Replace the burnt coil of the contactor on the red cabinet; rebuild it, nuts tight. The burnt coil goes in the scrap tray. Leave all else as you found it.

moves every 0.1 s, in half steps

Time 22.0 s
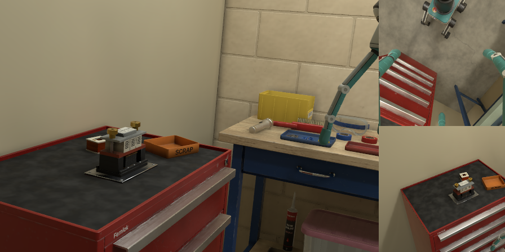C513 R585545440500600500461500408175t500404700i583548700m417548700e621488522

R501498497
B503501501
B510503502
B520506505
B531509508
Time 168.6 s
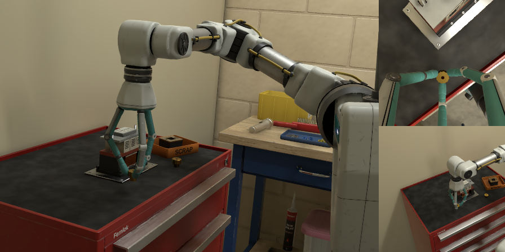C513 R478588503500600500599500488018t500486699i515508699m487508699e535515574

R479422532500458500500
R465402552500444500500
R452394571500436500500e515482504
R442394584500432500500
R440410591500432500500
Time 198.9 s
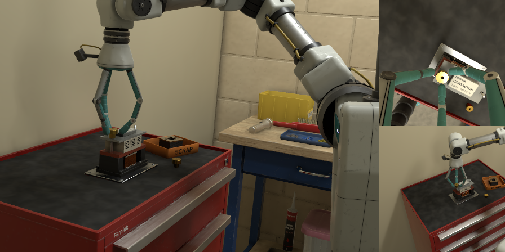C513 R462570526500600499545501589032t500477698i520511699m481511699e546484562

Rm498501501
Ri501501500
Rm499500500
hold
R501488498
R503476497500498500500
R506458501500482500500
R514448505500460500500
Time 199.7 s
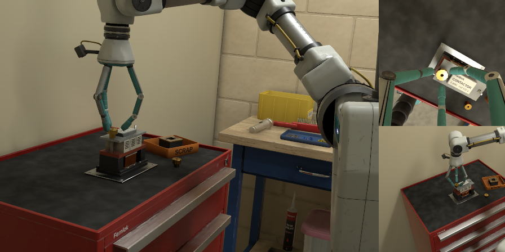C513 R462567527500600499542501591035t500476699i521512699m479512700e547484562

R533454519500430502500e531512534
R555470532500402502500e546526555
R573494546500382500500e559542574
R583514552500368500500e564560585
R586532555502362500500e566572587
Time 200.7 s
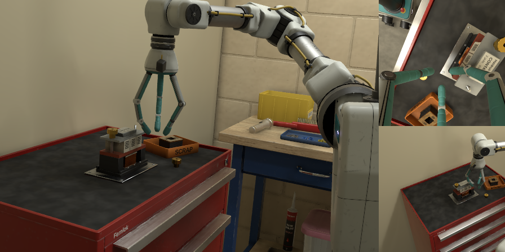C513 R489574545499600500407500537035t500476699i521512699m479512700e569503587

R575564546500358498500e570586551
R570566543502362500500e568582543
R558562535502380500500
R543552525502404500500
R526534512500438500500
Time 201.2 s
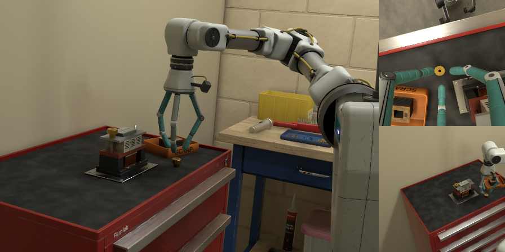C513 R500585552500600500407500463035t500476699i521512699m479512700e581517595

R514518505500466500500
hold
R503500497
hold
hold
R499512496t500502499i497498499m504498499
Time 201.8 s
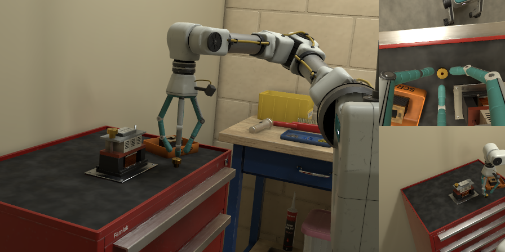C513 R501588553500600500414500450035t500476699i521512699m479512700e583520595

R499526496t500507498i491495497m510495497
R500534498t500502499i497498499m503498499
R501532498t500498501i502501501m497502501
R501522498
hold
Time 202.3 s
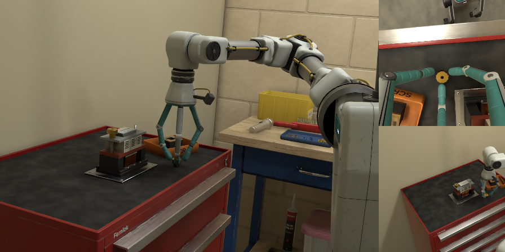C513 R501593553500600500414500450033t500477699i519511699m480511699e582522596

hold
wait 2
Rt500502500i498499500m502499500
Rt500508500i493496500m504498500
Rt500510500i496498500
Rt500505500i496498500m504498500
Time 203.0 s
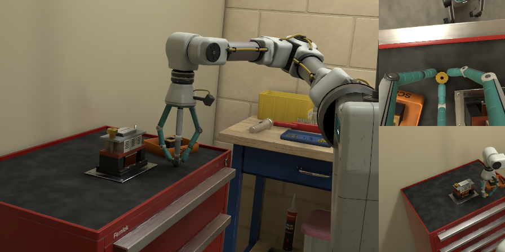C513 R501594553500600500414500450025t500482699i516509699m482510699e582522596

Rt500499500i500500501m504497500
Rm504497500
Rt500505499i496497499m504497499
Rt500510497i489494496m509495496
Rt500508498i491495496m506497497
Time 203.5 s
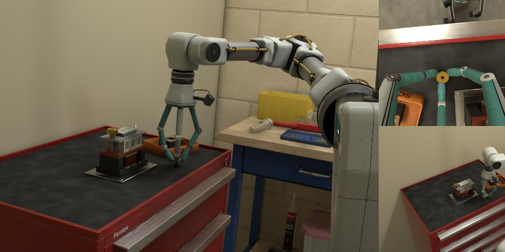C513 R501594553500600500414500450020t500485699i515509700m486508699e582522596

R501492498t500507498i490494496m508496497
R501486498t500508497i489493495m510495496
R501476498t500509497i488492495m512494495
R501470498
R501466498i487492495m512494496
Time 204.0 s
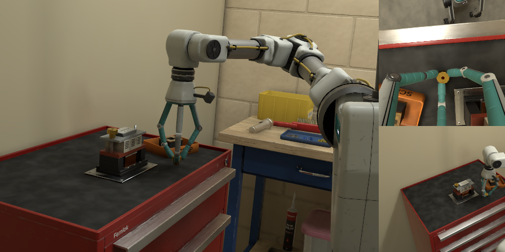C513 R501592553500600500414500450018t500486699i515509699m487507698e582522596

R501468498t500509497e503488497
R501476498t500510497i486491495
Rm513494496
Rt500511497i484490494m515493495
Rt500512496i483490493m516492494
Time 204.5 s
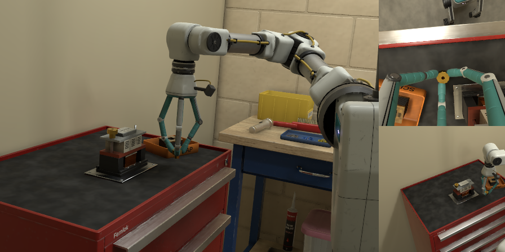C513 R501588553500600500414500450018t500486699i515509699m487508699e582519595

Ri482489493
Rt500512496
R501494496502494500500
R499482496502470500500
R493468496500440500500
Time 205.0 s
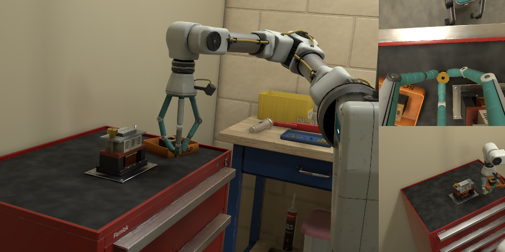C513 R501587553500600500417500444018t500486699i515509699m487508699e582519595

R485454496500406500500
R476446494500384500500e480484493
R468442493500370500500e475476490
R463442491500364500500m517493494e466474486
R459442491500362500500e464476486
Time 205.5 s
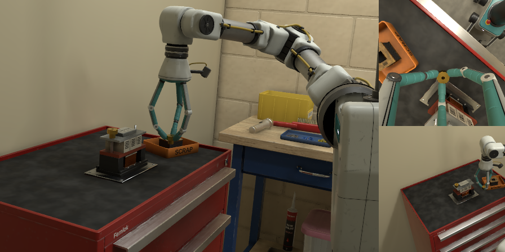C513 R496577552500600500480500402018t500486698i515509699m487508699e577515593

R457446492502360500500e459480485
R454448490500360500500i483490493e457484486
R453450491500360502500e455486484
R450452489500360502500e453488483
R448454490500360502500e455488482
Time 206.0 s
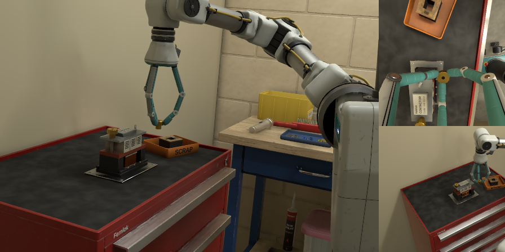C513 R486568551500600500566500425018t500487698i515509699m487508699e569511590

R446458490500360500500e450492481
R444462491500360500500e446498480
R442474489500362502500e446502480
R444488491500366502500e451508483
R459506491500390502500i482491493m516493494
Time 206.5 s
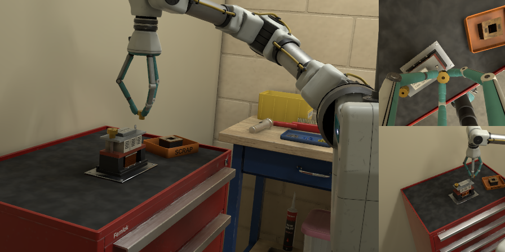C513 R475563550500600500600500507018t500487698i515509699m487508699e558510586

R476516494500420502500
R491518496500454500500
hold
hold
hold
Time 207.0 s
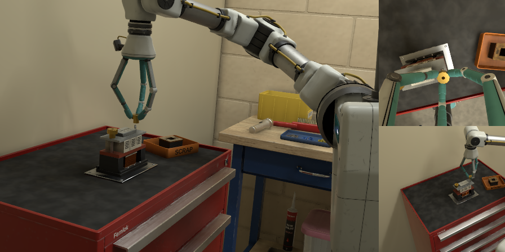C513 R473565550500600500594500533018t500487698i515510699m487508699e555512585

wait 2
R501498496
R499500496
R499504496
R499508496
R501510496
R503510497m517494494
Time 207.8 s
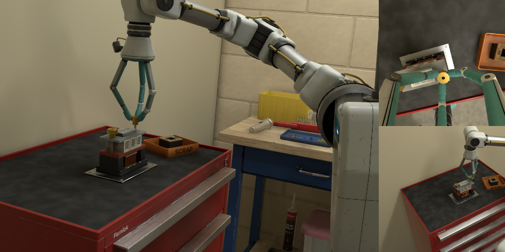C513 R472567549500600500594500533018t500487698i515510699m487508699e555512585

R503506497
hold
hold
hold
hold
R501502498
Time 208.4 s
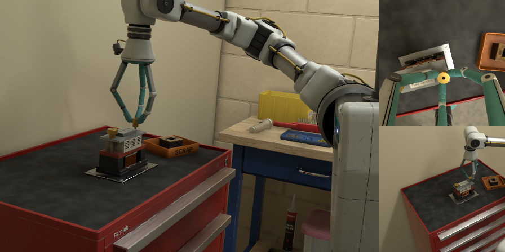C513 R473568550500600500594500533018t500487698i515510699m487509699e555513586

R501504498
R501506498
R501506498500506500500
R501504496500548500500e506494501
R501500496500594500500
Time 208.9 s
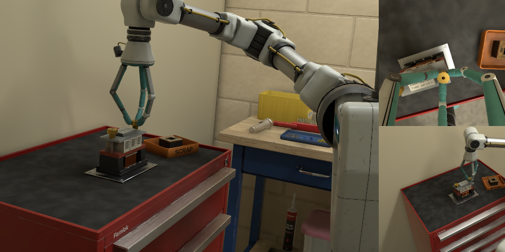C513 R472569550500600500597500523018t500487698i515509699m488509699e555513586

R503498497502634500500
R503498497500654500500i480492493e507482496
R503498497500662500500
R503498495500664500500
R505498495500664500500i479494493m514492494e509480496
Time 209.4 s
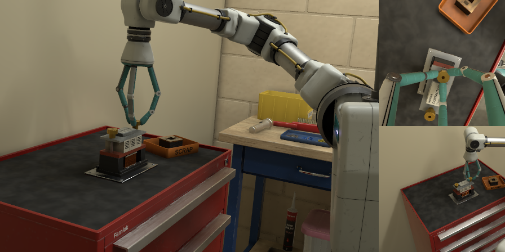C513 R472570550500600500571500430018t500486699i516509699m489509698e556510585

R504498493500664500500
R504496493500664500500e504474491
R504498491500664500500
R502496491500664500500e506474490
R502496491500664500500e506476490
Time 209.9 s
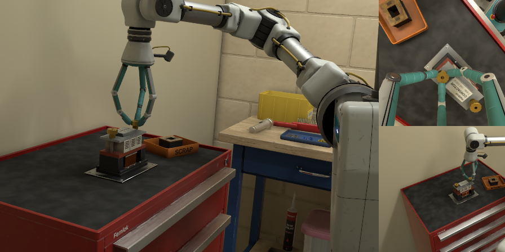C513 R473570550500600500472500404018t500485699i514509699m487507698e558505584

R500496492500666500500e506476490
R500496492500666500500e505474488
R500496490500666500500i481493493m517495494e505474488
R498496490500664500500e507472488
R498496490500664502500e507472488
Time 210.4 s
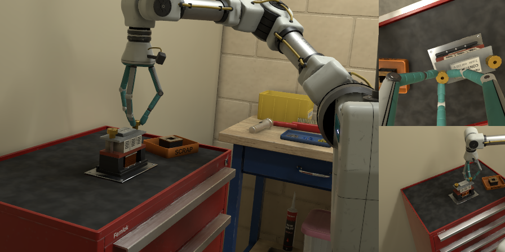C513 R473570550501600500402501481018t500485699i513509699m486507699e558499581

R498496492500664502500i482492494m517496495e509472487
R498496492500664502500e508480492
R496496493500664502500e505492497
R497496495500666502500e503504503
R497496495500666502500t500513496i484491494m519496494
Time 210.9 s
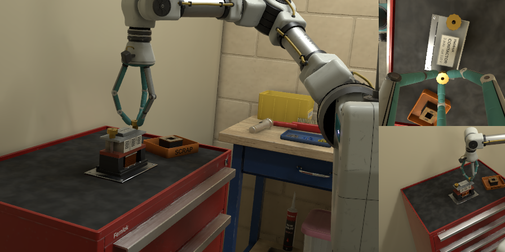C513 R473570550501600500437500578018t500486699i512510699m485508699e559495579

R497496497500666502500e503504503
R497496497500664502500e504510507
R497498497500664502500
R498498499500656502500
R500496498500616502500
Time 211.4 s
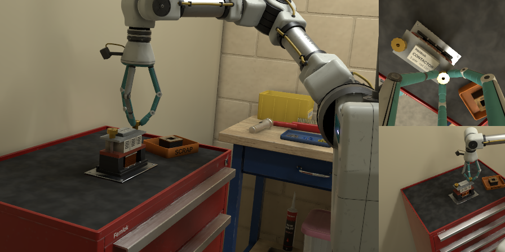C513 R473570549500600500538500592018t500487698i514511700m486509699e559495579

R500496498500570502500t500511496i483490493m519494493
hold
hold
hold
R500496500500500500500
hold
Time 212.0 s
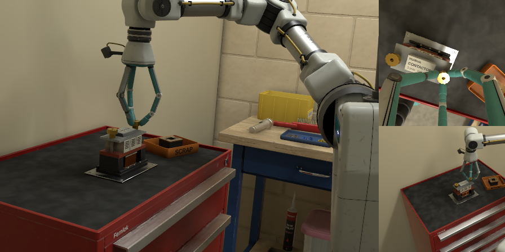C513 R473570549500600500557500582018t500488698i514510700m487510699e560494578

hold
R502496500500496500500t500508497i486493495m514495495
R502494500500484500500t500503499i495497498m505498498
R502494500500442500500t500499500i501500500m499500500e500512508
R501496498500396500500t500499500i501501500m499501500
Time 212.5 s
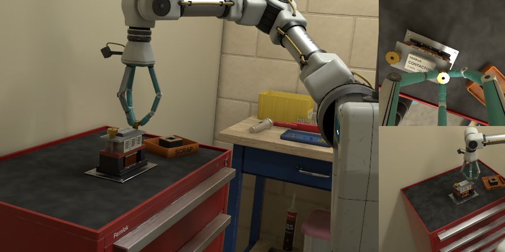C513 R473569549500600500550500586020t500486699i515511700m485509699e560495579

R501496498500360500500t500499500i502501500m499502500e496528515
R501498498500344500500t500498500i502501500m500502500
R501498498500338500500t500494500i504502500m497503500e494536518
R501498498500334500500t500493500i503500500m496502500
R501498498500334500500t500494501m496501500e496532515
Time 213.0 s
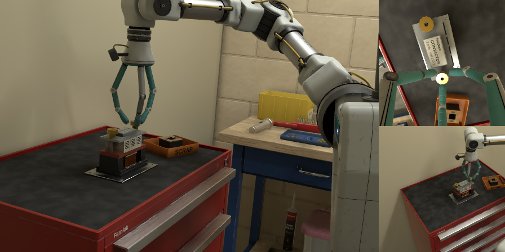C513 R473569550500600500466500594029t500481699i518513700m482512700e559500581

R501498498500334500500m499499500
R503498497500334500500e495528512
R501496498500332500500
R503498497500332500500e495530512
R501498498500332500500
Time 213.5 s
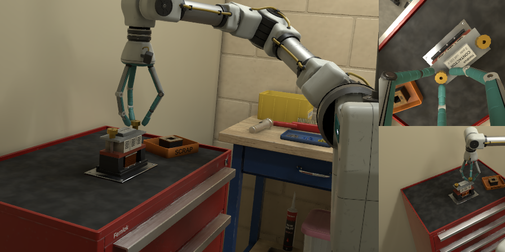C513 R473569550500600500400500501033t500477700i520512700m480512700e557506584

R503498497500334500500e494526510
R501498498500334500500
R501498498500334500500e496522507
R503498497500334500500
R503498497500334500500
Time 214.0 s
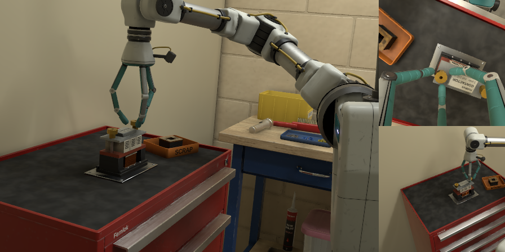C513 R473569550500600500453500412033t500477700i520512700m480512700e556510585

R503498497500334502500e494526508
R501498498500332502500
R502498500500332502500e498520507
R501496498500332500500
R501498498502334500500e497518505
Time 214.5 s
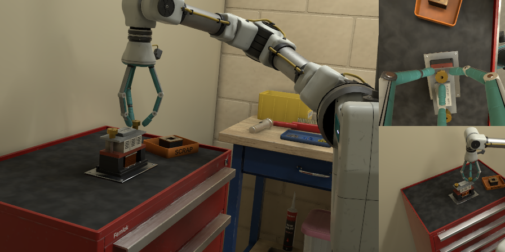C513 R473569550500600500558500419033t500477700i520512700m480512700e555514586

R503498497502334500500
R503498497500334500500e497520505
R503498497500334500500
R501498498500342500500e497520505
R501498498500382502500
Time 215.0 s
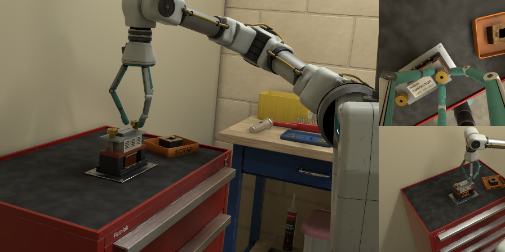C513 R473570550500600500599500514033t500477700i520512700m480512700e554518587

R501496498500430502500
hold
R501496498500490500500
hold
hold
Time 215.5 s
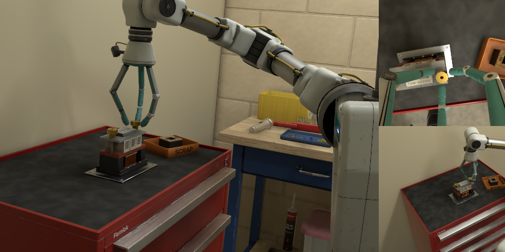C513 R473569550500600500590500543033t500477700i520512700m480512700e554519587

hold
Rt500503500i497498500m502498500
R501500498t500506500i495497500m504497500
Ri495497500m504497500
R501500498500502500500t500505500i496497500m504498500
R503498497500516500500t500503499i496497499m504498499
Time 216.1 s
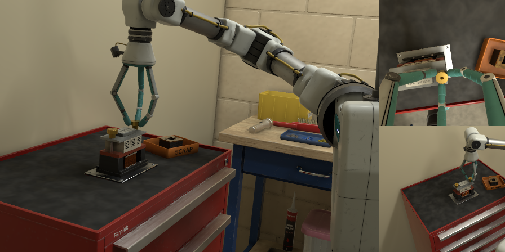C513 R473570550500600500590500543022t500483700i515509700m484509700e554519587

R503498497500536500500t500508497i490494496m509495497
R503498497500576500500t500509497i488493495m511493496e506494501
R501498498500614500500t500511496i486493494m512492495
R501496496500644500500t500510497i487493495e508484498
R501496498500658500500
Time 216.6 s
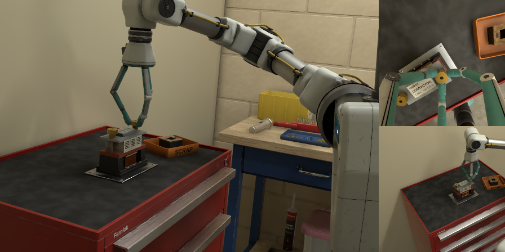C513 R473570550500600500600500504019t500484699i514508699m486508699e555518587

R501496498500664500500e507478496
R501496498500664500500
R501496498500666500500
R503496497502666500500e505484497
R503496497502666500500
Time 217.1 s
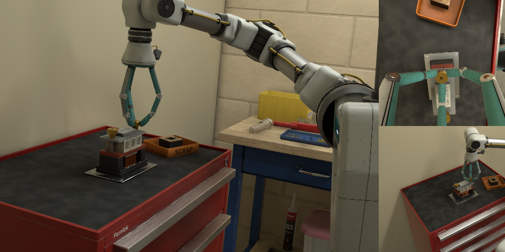C513 R473570550500600500551500414019t500484699i513508699m486508699e556514586

R503496497500666500500e503482495
R503496497500666500500
R503496497500666500500m510491496e507478494
R503496497500666500500
R503496497500666500500t500511497i486491495m513490495e509476494
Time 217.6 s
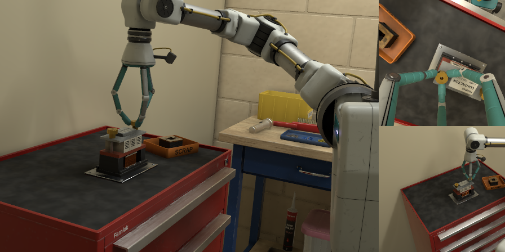C513 R473570550500600500438500421019t500484699i513508699m486508699e557510585

R503496497500666500500t500513496i484490494m515489494
R503496497500666500500t500511497i486491495m514490495
R503496495500666500500t500512496i484490494m515489494e506478492
R503496497500666500500t500513495i483488492m517488492
R503496497500666500500e506474490
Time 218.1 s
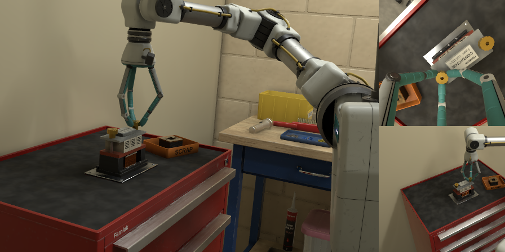C513 R473570550501600500402501519018t500485699i513509699m486508699e558505584

R503496497500666500500
R503494497500666500500e508472490
R503496495500666500500
R503494495500666500500e507472488
R503494495500664500500
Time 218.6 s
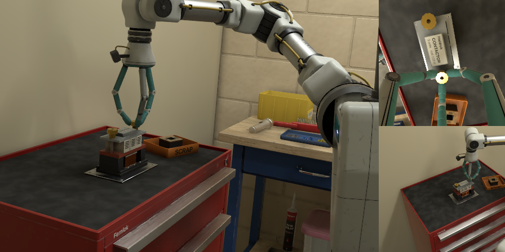C513 R473570550500600499472501596018t500485698i514508699m487508698e559500582

R503494495502664500500e508468484
R503494495502658500500i481489493
R501494496502618500500m515487494
R501494496500570502500
hold
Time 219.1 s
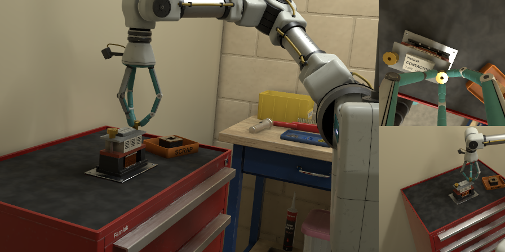C513 R473570550500600500559500581018t500485698i513508699m486508699e560495579

hold
hold
Rt500509497i488492495m510491495
Rt500507499i491494497m508493497
R503494495500496500500t500502499i497498499m503498499
R503494495500486500500t500499500i501500500m500501500
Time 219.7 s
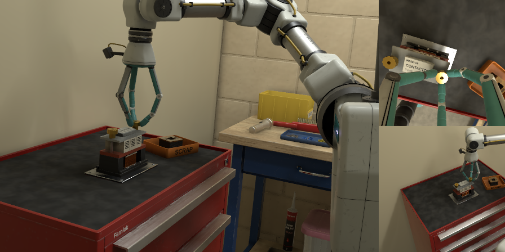C513 R473570550499600500562501579020t500484699i514509700m486508699e561495579

R503494497500444500500i501500500m499501500e498510507
R501494498500398500500t500498500i501500500m498500500
R501496498500360500500t500498500i501500500m498501500
R501498498500342500500t500496500i502501499m497502500e490536517
R501500498502334500500t500498500i502501499
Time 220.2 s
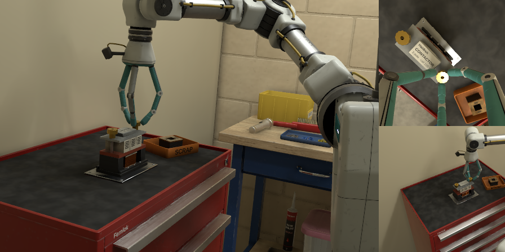C513 R473569550500600499504501600026t500481699i516510700m483510699e560498581

R501498498500332500500t500498500i503502500m498501500e493532514
R501498498500332500500t500499500i503501500m498501500
R501498498500332500500t500498500
R501498498500332500500t500498501e493530512
R501496498500332500500
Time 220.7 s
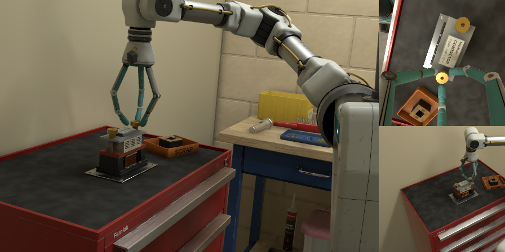C513 R473570550500600500413500549033t500478699i520512699m480511699e558504583

R503496497500330500500
R503496497500330500500e494526510
R501498498500330500500
R501498498500332500500
R501498496500332500500e498524509
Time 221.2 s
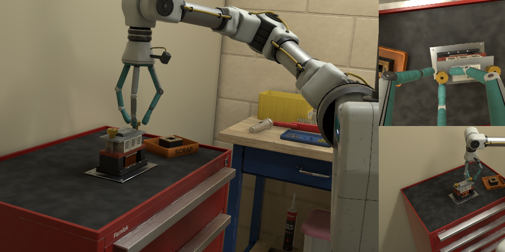C513 R473569550500600500418500443033t500477700i520512699m480512699e557509585

R501498498500332500500
R501498498500332502500
R501496498500332502500e496524507
R501498498500332500500
R501498498500332500500e497518505
